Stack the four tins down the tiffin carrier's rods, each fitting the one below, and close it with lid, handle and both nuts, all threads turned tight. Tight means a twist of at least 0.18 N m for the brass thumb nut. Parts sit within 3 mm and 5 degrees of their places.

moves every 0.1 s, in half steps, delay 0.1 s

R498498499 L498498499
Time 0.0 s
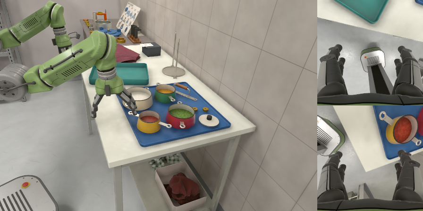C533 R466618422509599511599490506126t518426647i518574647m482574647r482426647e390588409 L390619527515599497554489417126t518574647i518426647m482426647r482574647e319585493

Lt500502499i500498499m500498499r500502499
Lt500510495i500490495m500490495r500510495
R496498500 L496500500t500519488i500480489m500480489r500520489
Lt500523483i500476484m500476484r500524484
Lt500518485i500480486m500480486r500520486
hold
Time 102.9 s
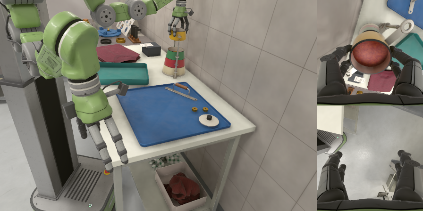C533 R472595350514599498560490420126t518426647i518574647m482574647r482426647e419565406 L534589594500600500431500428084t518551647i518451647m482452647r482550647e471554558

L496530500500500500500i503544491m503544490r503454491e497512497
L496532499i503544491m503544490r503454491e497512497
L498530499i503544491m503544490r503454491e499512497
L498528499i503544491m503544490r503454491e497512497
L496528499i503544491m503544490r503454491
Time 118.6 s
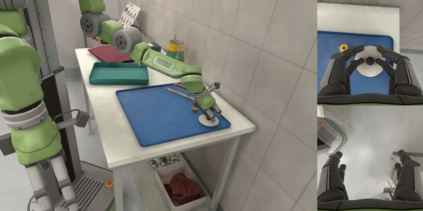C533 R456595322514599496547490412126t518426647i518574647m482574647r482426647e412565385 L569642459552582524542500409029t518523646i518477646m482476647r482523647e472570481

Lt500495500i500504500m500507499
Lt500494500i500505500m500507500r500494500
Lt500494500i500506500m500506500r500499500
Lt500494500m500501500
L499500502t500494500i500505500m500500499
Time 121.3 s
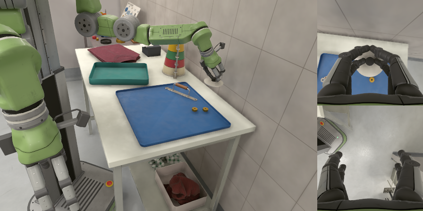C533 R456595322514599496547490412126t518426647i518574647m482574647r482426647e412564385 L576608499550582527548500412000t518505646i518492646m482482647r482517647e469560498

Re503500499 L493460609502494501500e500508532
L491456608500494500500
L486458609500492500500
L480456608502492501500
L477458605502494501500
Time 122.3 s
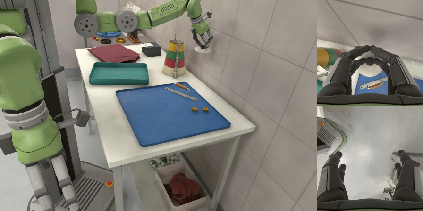C533 R456595322514599496547490412126t518426647i518574647m482574647r482426647e412565385 L566587555546583532557500418000t518505646i518492646m482482647r482517647e465556516

L450460596
L442462591500494500500
L431466584502494501500
L420474576502494501500
L411482565502494501500
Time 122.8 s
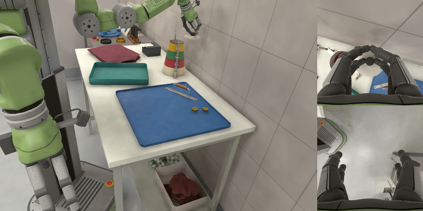C533 R456595322514599496547490412126t518426647i518574647m482574647r482426647e412565385 L554578577545582535561500421000t518505646i518492646m482482647r482517647e462555522

L404488550500494500500
L406496535500494500500
L426506522
L452512513
L476510506499498502500
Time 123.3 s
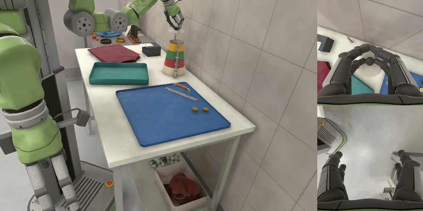C533 R456595322514599496547490412126t518426647i518574647m482574647r482426647e412565385 L530576589544582537564500423000t518505646i518492646m482482647r482517647e450562522

hold
L500500500
hold
hold
hold
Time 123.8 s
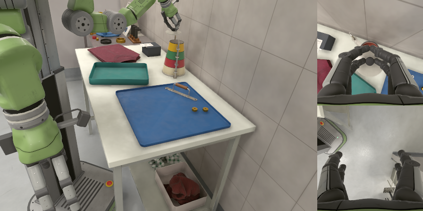C533 R456595322514599496547490412126t518426647i518574647m482574647r482426647e412565385 L529578590543582537565500424000t518505646i518492646m482482647r482517647e450562522

hold
hold
L496498499
hold
hold
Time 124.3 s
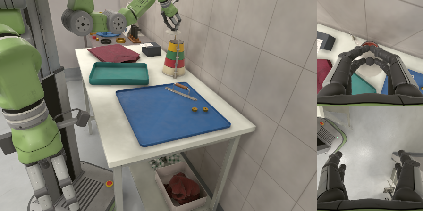C533 R456595322514599496547490412126t518426647i518574647m482574647r482426647e412565385 L529578589543582537565500424000t518505646i518492646m482482647r482517647e450562522

hold
Re500498500 L509506510e514512512
L523514522
L531524530
L532530532
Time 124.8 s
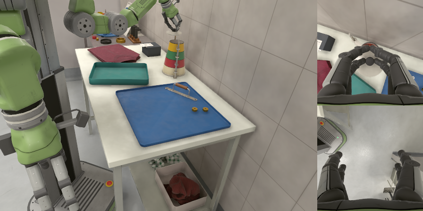C533 R456595322514599496547490412126t518426647i518574647m482574647r482426647e412564385 L532580592543582537565500424000t518505646i518492646m482482647r482517647e454564525

L519540523
L507544509
L497538501503498499500
L496528499
L496522499
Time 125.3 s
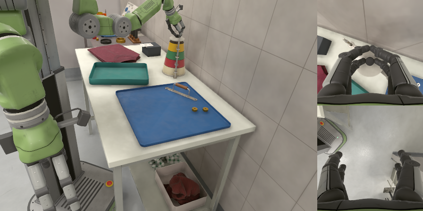C533 R456595322514599496547490412126t518426647i518574647m482574647r482426647e412564385 L536589596543582537565500424000t518505646i518492646m482482647r482517647e455567526

L498520499
L498512499
hold
hold
hold
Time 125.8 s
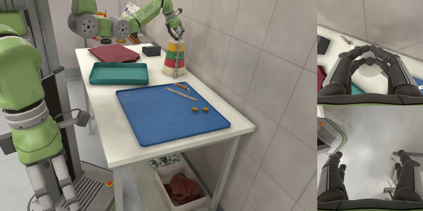C533 R456595322514599496547490412126t518426647i518574647m482574647r482426647e412564385 L536593596543582538566501425000t518505646i518492646m482482647r482517647e454569525

hold
Lt500500499i500502499m500505498r500495498
Lt500507500i500495500m500501499r500499499
Lt500515501i500487501m500497500r500504500
Lt500516501i500485501m500495500r500505500
Lm500495500r500505500
Lm500495500r500505500
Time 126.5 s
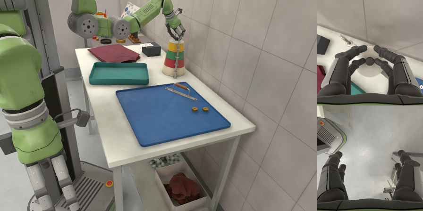C533 R456595322514599496547490412126t518426647i518574647m482574647r482426647e412564385 L536593596543582538566501425019t518518647i518483647m482480646r482520646e454569525

Li500498500r500504501
Lm500499500
Lm500501500r500502501
hold
hold
hold
Lr500500501
L499500502r500499500
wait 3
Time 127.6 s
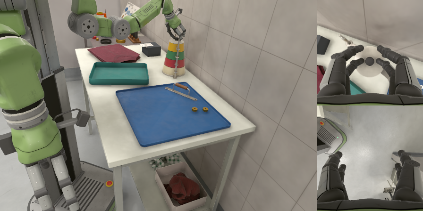C533 R456595322514599496547490412126t518426647i518574647m482574647r482426647e412564385 L536593596543582538566500425029t518523647i518477647m482477646r482524647e454569525

L499480502t500503500i500497500m500498500r500502500
L500456500r500503500
L506432491496496499500t500502500m500498500r500502500
L511426478491490496500t500501500m500498500
L521446463487480495500
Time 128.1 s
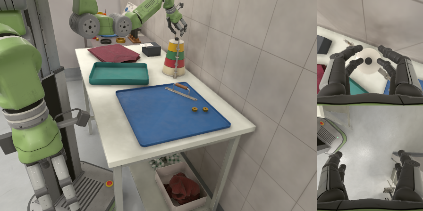C533 R456595322514599496547490412126t518426647i518574647m482574647r482426647e412564385 L538582594543582537568497427035t518526647i518474647m482475646r482526647e457564527

L530478452483472495500
L533498444481468494500
L532502442479468494500
L527508440479468494500
L520510439481468494500
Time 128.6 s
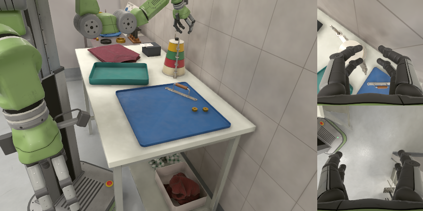C533 R456595322514599496547490412126t518426647i518574647m482574647r482426647e412564385 L546580580537586534585483450035t518526647i518474647m482474646r482526647e463561524

L515518437481468494500
L511522435481468494500
L505528435483468495500
L500532435483468495500
L498536435483468495500
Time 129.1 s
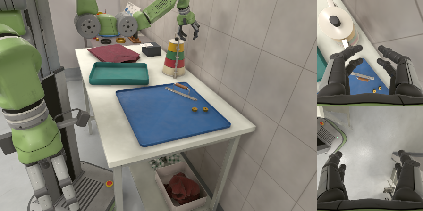C533 R456595322514599496547490412126t518426647i518574647m482574647r482426647e412564385 L548586565533589530594474477035t518526647i518474647m482474646r482526647e464563520

L494538435482466497500
L491538436484466498500
L491538438484466498500
L490538440484466498500
L488538439484466498500
